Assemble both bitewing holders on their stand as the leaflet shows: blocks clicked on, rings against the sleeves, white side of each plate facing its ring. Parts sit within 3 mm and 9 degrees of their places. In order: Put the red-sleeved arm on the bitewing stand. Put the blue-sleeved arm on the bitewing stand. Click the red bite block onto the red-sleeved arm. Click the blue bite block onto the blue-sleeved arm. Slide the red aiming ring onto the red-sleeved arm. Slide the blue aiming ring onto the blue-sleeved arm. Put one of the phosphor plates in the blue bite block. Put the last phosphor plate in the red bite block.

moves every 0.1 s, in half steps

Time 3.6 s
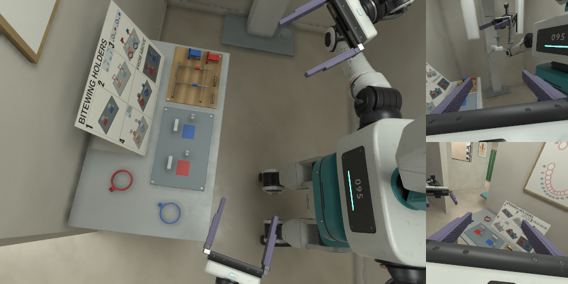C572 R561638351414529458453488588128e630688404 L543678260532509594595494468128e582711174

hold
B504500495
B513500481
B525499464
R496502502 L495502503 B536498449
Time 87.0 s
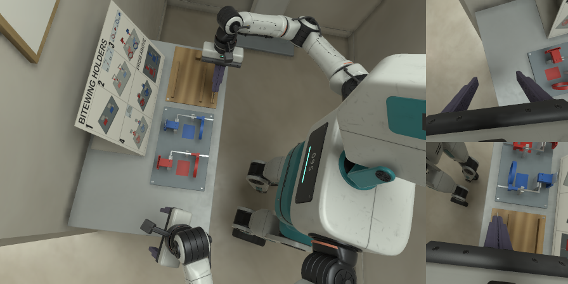C572 R525723367496594467401500512001e597688407 L482714245467594508523500597098e527655168

R468422454e446442498
R450454429499498498500e430458481
R438486413e420488462
R434500406e417502450
R434500404e422498445
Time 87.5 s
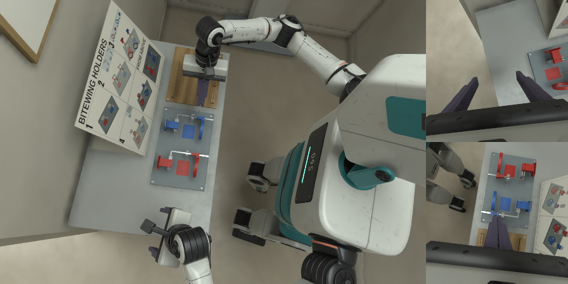C572 R509715345498594466401501511001e577680399 L482714245467594508523500597098e527655169

R432500405e426494440
R432502405e428494432
R432500405
R434500404
R434502404
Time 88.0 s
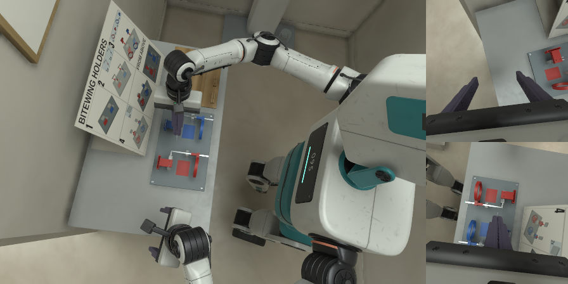C572 R491715318498594466401502510001e556676379 L482714245467594508523500597098e527655169

R433502407
R439516415499498503500
R447532429
R467544457
R486548483
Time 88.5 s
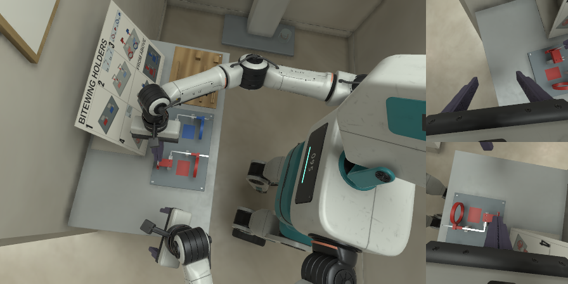C572 R478723300498594467400501509001e545673356 L482714245467594508523500597098e527655169

R495532498
R498510501
hold
hold
R498506501501500502500
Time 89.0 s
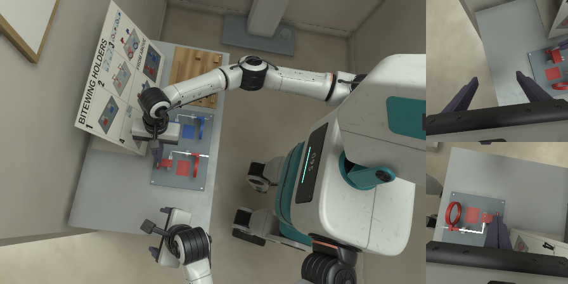C572 R478725300497594466400500510001e546675356 L482714245467594508523500597098e527655168

R498510501
R500510500
R500510500
hold
R498504501
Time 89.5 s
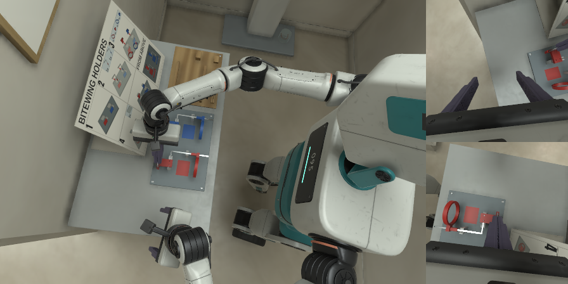C572 R477728300497594467400500509001e546676356 L482714245467594508523500597098e527655168

hold
R502502499
hold
hold
R499502498
R497502499
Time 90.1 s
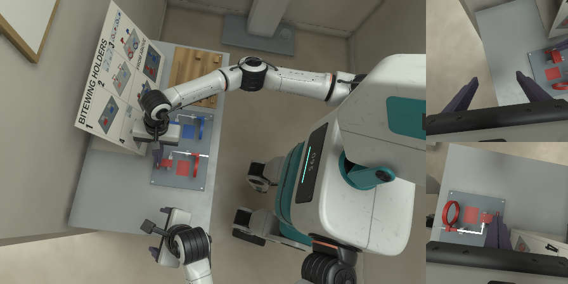C572 R477728300496594467400500510001e546677356 L482714245467594508523500597098e527655168

R498504501
R501504502
hold
hold
hold
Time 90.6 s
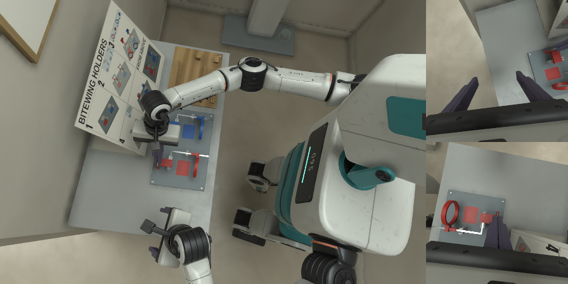C572 R477729300496594467400500509001e546677356 L482714245467594508523500597098e527655168

R500508500
R500512500500500500515
R500510500
hold
hold
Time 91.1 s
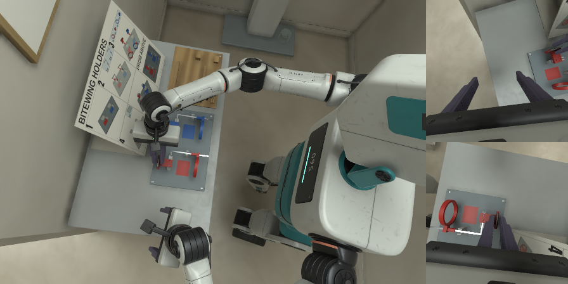C572 R477731300497594467400500509015e546678356 L482714245467594508523500597098e527655168

R500496500
R502484504
R502470508500500500513
R500450509
R498434505500500500514
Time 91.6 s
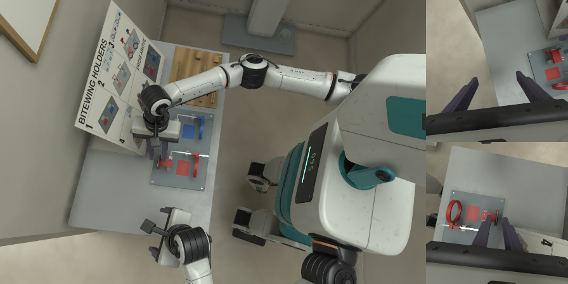C572 R478722301496594467400499510039e546675357 L482714245467594508523500597098e527655168

R500426504
R501426502500500500508
R500440500
R500458500
R500480500
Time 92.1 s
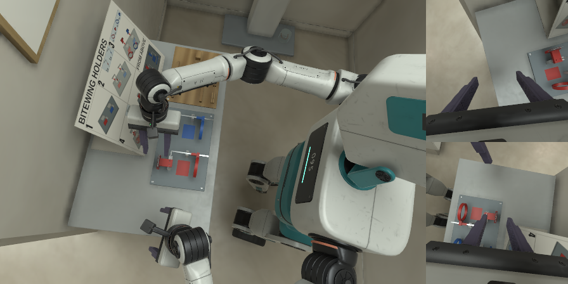C572 R478706302496594467400499510050e545665356 L482714245467594508523500597098e527655168

R500494500
hold
hold
hold
hold
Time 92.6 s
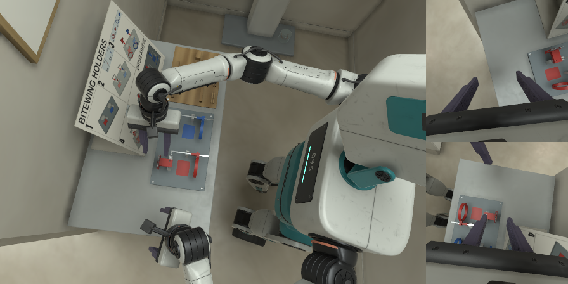C572 R478706302496594467400499510050e545664356 L482714245467594508523500597098e527655168

hold
hold
hold
hold
hold
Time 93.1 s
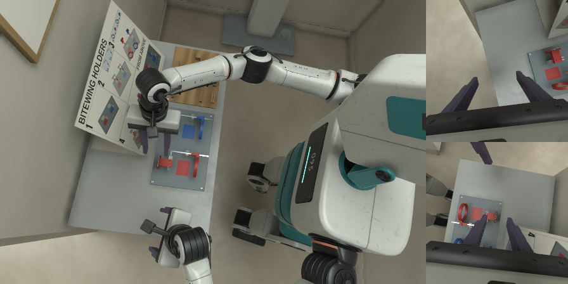C572 R478706302496594467400499510050e545664356 L482714245467594508523500597098e527655168

done
